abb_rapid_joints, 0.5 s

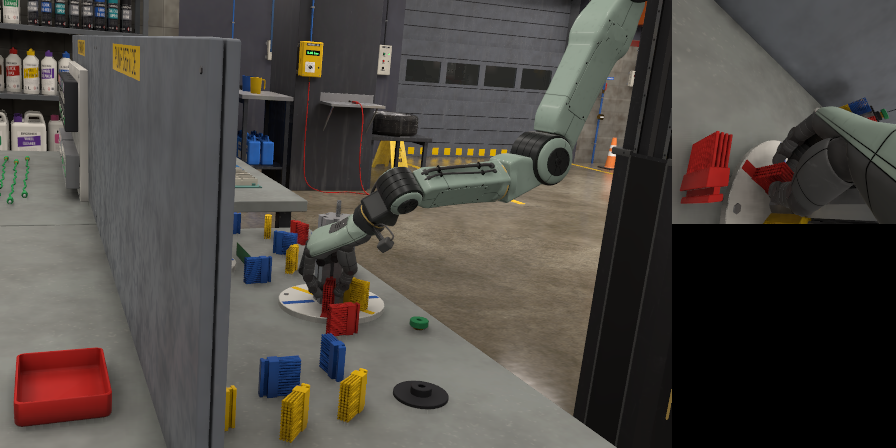R joints -10 17 69 -39 -68 39, 653 -22 62, -14 -31 -94, 90 -44 1, 20, tips 19 36 148, 31 75 150, 9 75 150, -14 52 67. Torso joints 785. Base. Camera 1093 1260 510, -32 -92 -23, -95 31 7
MoveAbsJ [-10.1,17.3,69.0,-38.7,-67.8,39.1], vmax, fine, tool0;
g_MoveTo 20.0;
Set_thumb [18.9,35.8,148.3];
Set_index [31.2,74.8,150.0];
Set_middle [8.6,75.0,149.9];
Set_ring [-13.7,51.7,66.9];
Set_torso [784.8];
Set_base [0.0,0.0,0.0];

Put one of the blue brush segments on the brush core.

MoveAbsJ [-10.5,24.4,65.8,-37.3,-71.8,39.0], vmax, fine, tool0;
g_MoveTo 32.5;
Set_thumb [19.9,29.8,148.3];
Set_index [31.2,81.8,150.0];
Set_middle [8.6,82.0,149.9];
Set_ring [-13.7,48.3,79.1];
